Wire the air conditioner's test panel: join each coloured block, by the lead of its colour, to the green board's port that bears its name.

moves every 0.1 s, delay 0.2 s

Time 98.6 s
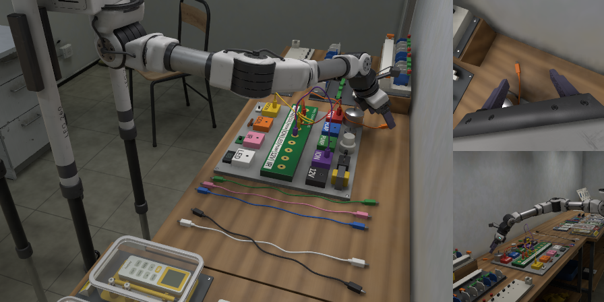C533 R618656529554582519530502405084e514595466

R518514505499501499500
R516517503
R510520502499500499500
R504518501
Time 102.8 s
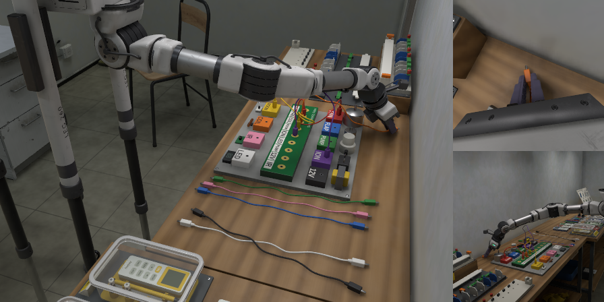C533 R627666531556581518529500404011e518602477

R488451505498496506500
R480456507497493509500
R471467510494490513500
R463479513492488516500
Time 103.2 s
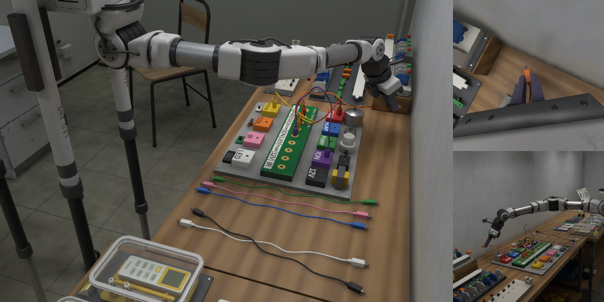C533 R624646532550585518533500406011e518592475

R459490515491487518500
R457498514490487519500
R456501513489487518500
R455501512488486518500
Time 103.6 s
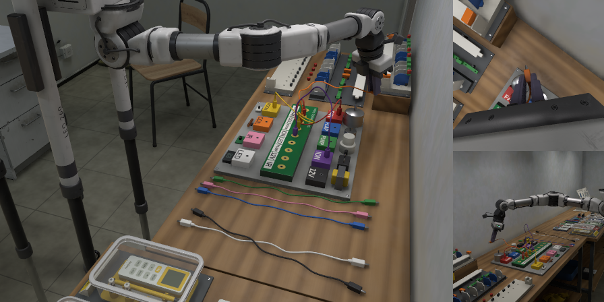C533 R608638538526595514549499413011e518583477

R455501510486486517500
R455501509486486516500
R455500506485486515500
R454500501484486515500
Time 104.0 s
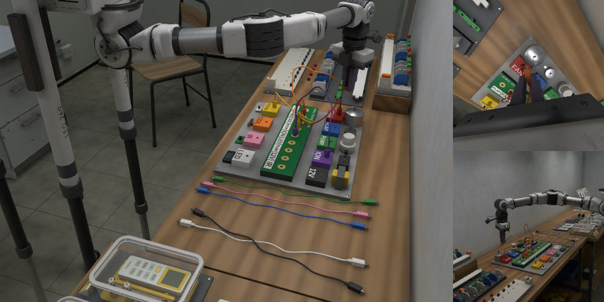C533 R591638542503600501564499423011e520579484

R454501498484486514500
R455501495483487513500e499484513
R456500492482487512500e497474516
R456500490482487511500e497477515
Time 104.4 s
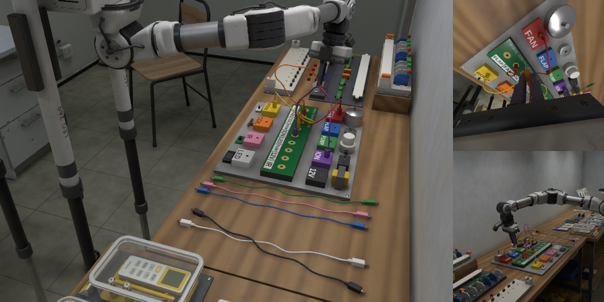C533 R572638544484596478579499439011e521576490

R456500489482487510500e498483514
R457500488481487509500e497483516
R457500488481487508500e497484517
R458501488481487507500
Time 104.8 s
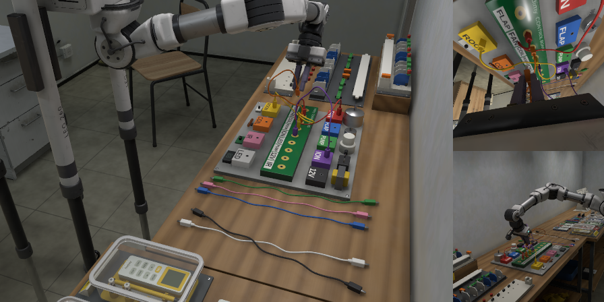C533 R550638540477582447591498458011e520567495

R462507489483488506500
R469514491486490504500
R481519495491494502500
R493520498
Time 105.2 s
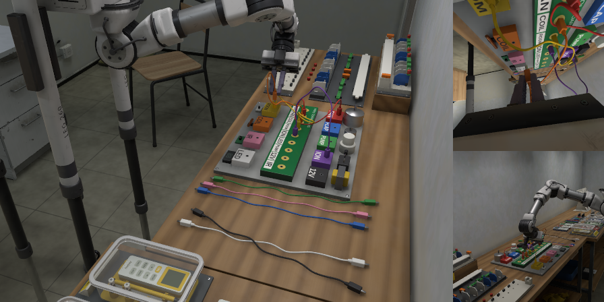C533 R535639536481565426597499474011e519563502

R499513500
hold
hold
hold
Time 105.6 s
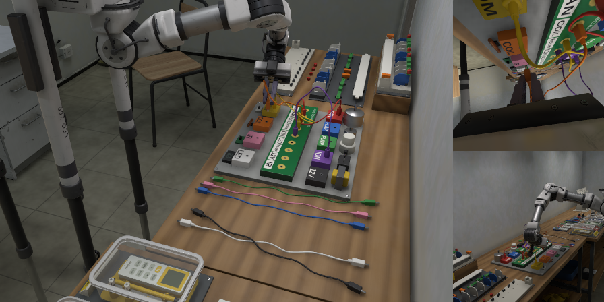C533 R530646534484558420598499479011e521567505

hold
R499511502
R499520504e502508512
R499521504e500502516
R500516502e500501511
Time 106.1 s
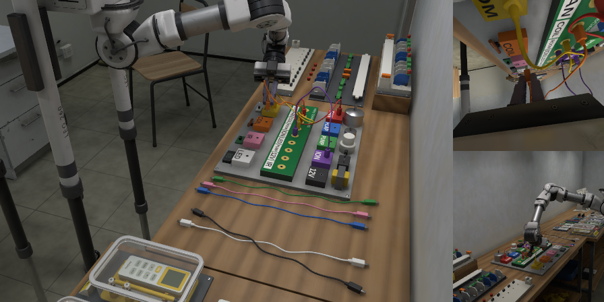C533 R530648535484559420598498479011e521568506

R500510500
R500507500
R500506500
R500507500
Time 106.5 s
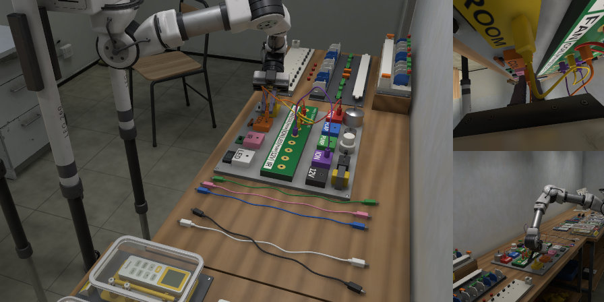C533 R530654536484558420598498479011e521570510

R500508500
R500510500
R500513500
R500515500
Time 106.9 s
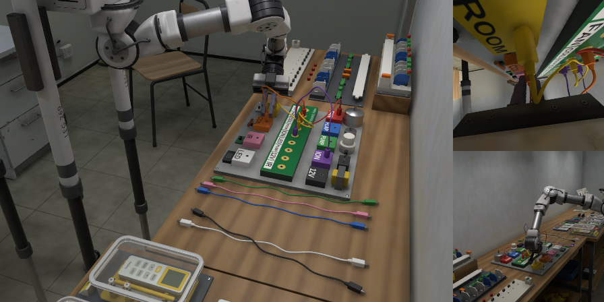C533 R530657536484558420598498479011e522572511

hold
R500511500
hold
hold
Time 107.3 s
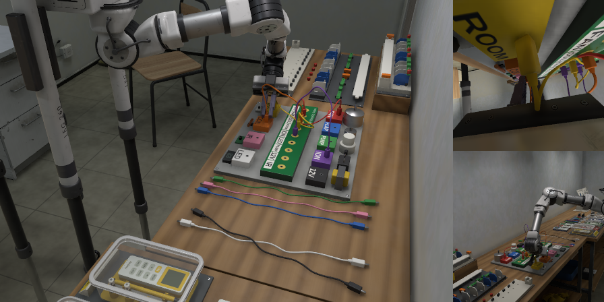C533 R530658536484557419598498479011e522573512

hold
R500505500
R500501500
R500500500
R500499500
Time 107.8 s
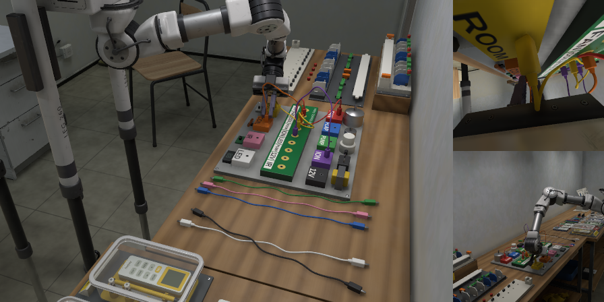C533 R530658536484557420598498479011e522573512

hold
hold
R500499500500500500511
hold
hold
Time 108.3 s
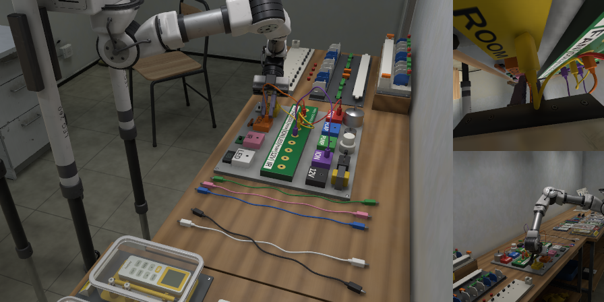C533 R530658536484559420598499479011e522572511

hold
R500494503
R501483508
R504468511
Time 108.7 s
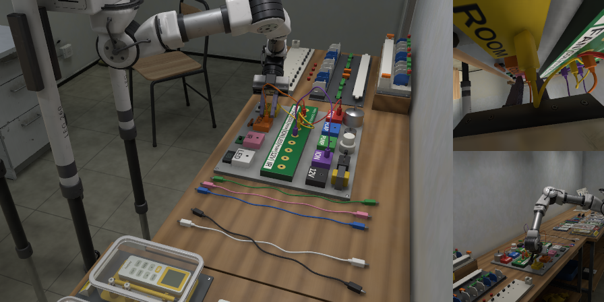C533 R530658536484559421598499479022e522572510

R506455512501502500500
R512451505504504499500
R519455494508508498500
R526468485512511497500
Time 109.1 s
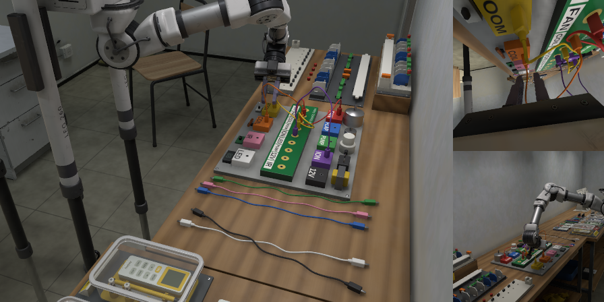C533 R531648539484559421598499479022e520565511

R532485479514514495500
R536497476515516494500
R538501475516516493500
R538501475516516492500e493499467
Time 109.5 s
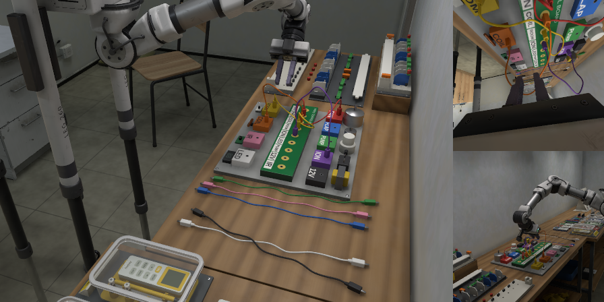C533 R542631534476572435593499464022e516556499

R538501475515516490500
R537501474515516489500
R536502472514516489500
R534501469513516488500e491513463
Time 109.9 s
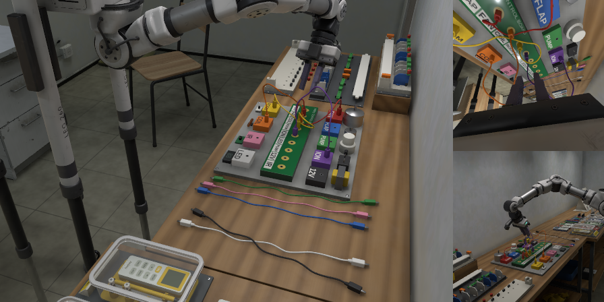C533 R558631523473587460581499442022e514556485

R532501468513516487500e488513461
R527501464512516486500e483507460
R520500461511516485500e477500459
R513501458510516485500e472506454
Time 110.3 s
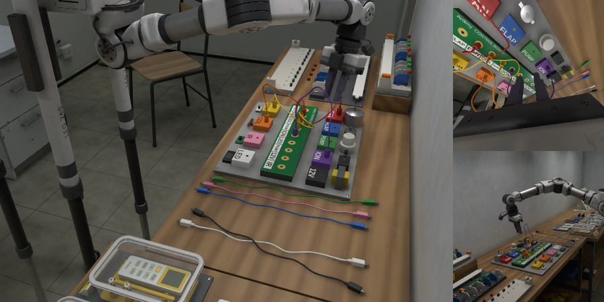C533 R573631510482597485565500424022e510560469

R509501455509516484500e467510452
R505500455508516484500e462507454
R501500455507516483500
R498500454506517483500
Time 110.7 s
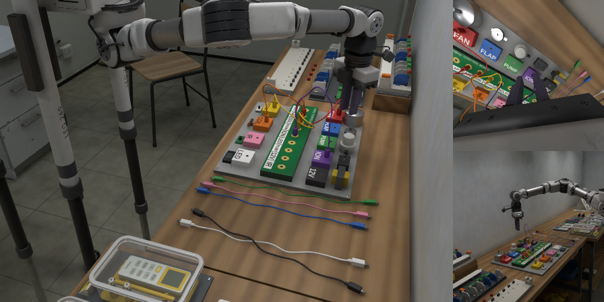C533 R579631495500600500547500412022e498563450

R497500454506517483500
R497500454504516482500
R497501453503516482500
R497509456502515484500
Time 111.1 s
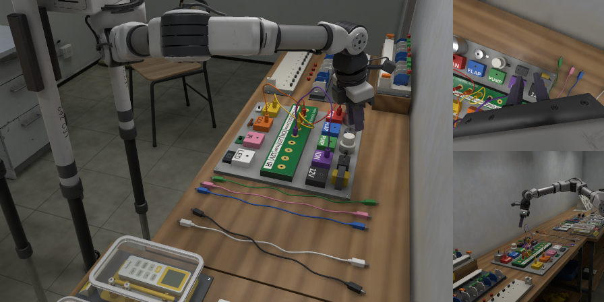C533 R579631472530595507521500402022e479563434

R497526463501513486500
R498541473500510489500
R499551484500506493500
R499548492500503497500
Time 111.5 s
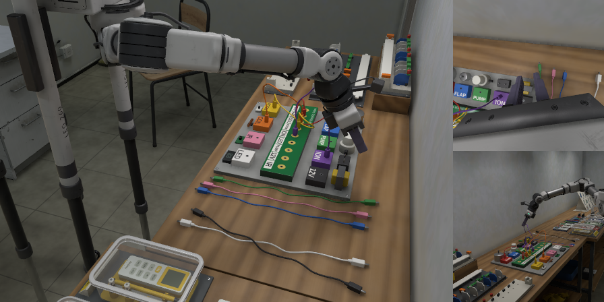C533 R578636453553585500499501400022e464565426

R499536498
R500520500
R500508500
hold
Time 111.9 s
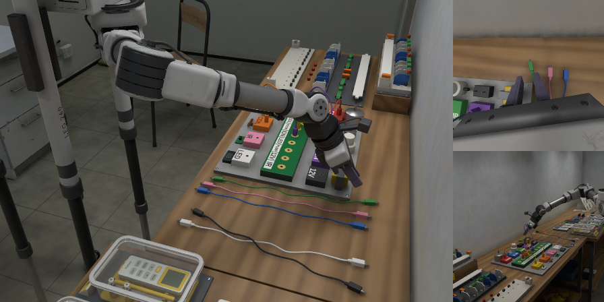C533 R577654449558582497493501400022e464575423

hold
R504504499
R510508498499501500500
R516511496
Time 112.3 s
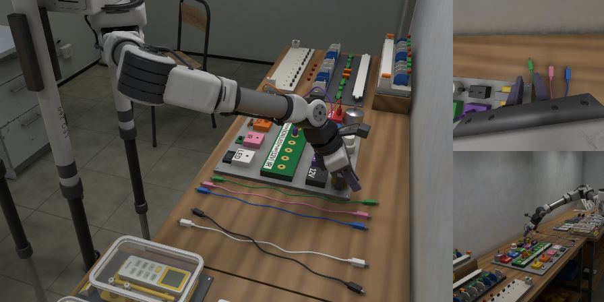C533 R577657449558582497493501400022e464577423

R519512495499501499500
R516516496
R510520498500501500500
R505517499500501500500e508509503
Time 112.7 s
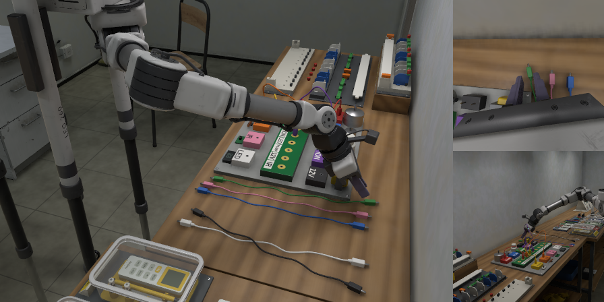C533 R582661447558582495492500400022e469581425

R502512500
R500506500
hold
hold
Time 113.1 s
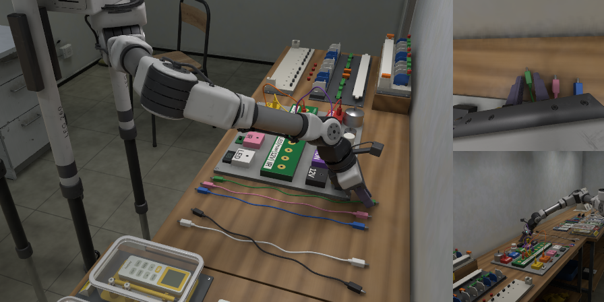C533 R587668446558581494491500400022e473585426

R499502500500500500478
hold
hold
hold
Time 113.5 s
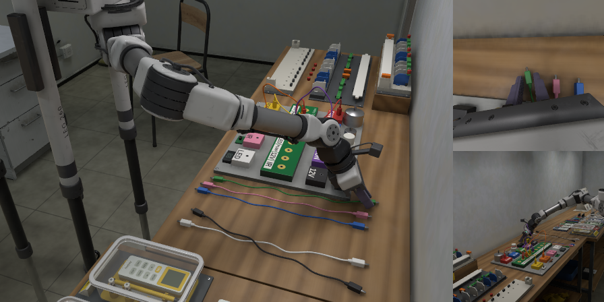C533 R587668446559581494491500400022e473586426

hold
hold
hold
hold
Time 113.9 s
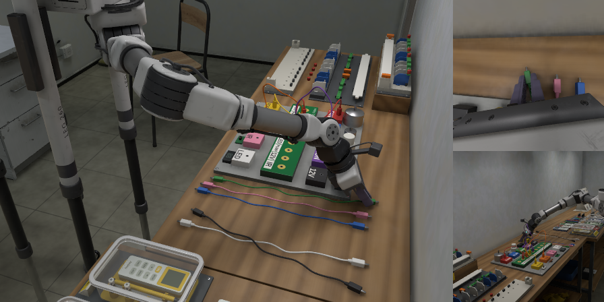C533 R586668447559581495491500400011e473586426

R500489498
R499475498499501501500
R497459501500502502500
R493454503501503505500
R484462505501507511500
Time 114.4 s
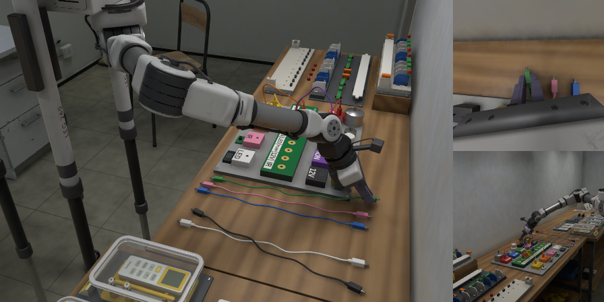C533 R586664446558581494490499400011e472583426

R474476509502512516500
R468488512504515520500
R465496512505516522500
R464500513507516522500
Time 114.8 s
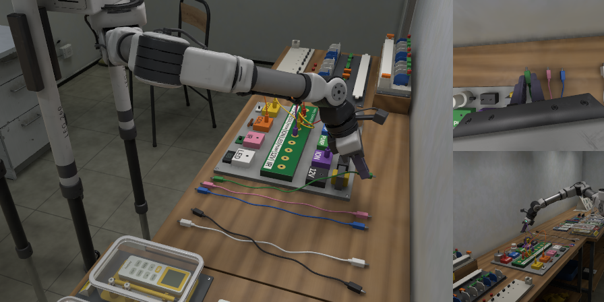C533 R580648449545589490480499402011e471569428

R464501513508517521500
R464501513509517521500
R464501514511517521500
R464501515512517520500
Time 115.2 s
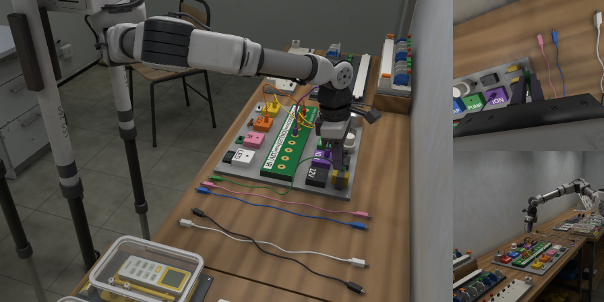C533 R564647455514599493457499410011e474565431

R465501515513517519500
R468501519514517518500
R472500524515517517500
R479500530516516515500
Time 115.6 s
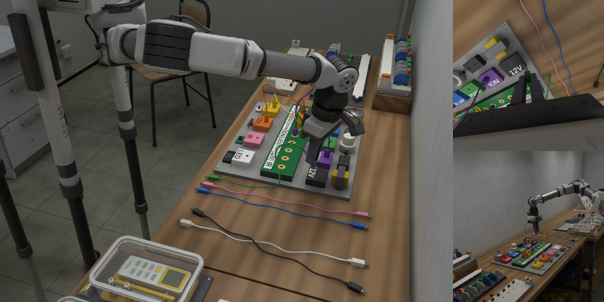C533 R549647461486598511437499423011e474567430

R486500533517516514500
R494500536518517514500
R499499537519517513500
R503499538520516511500
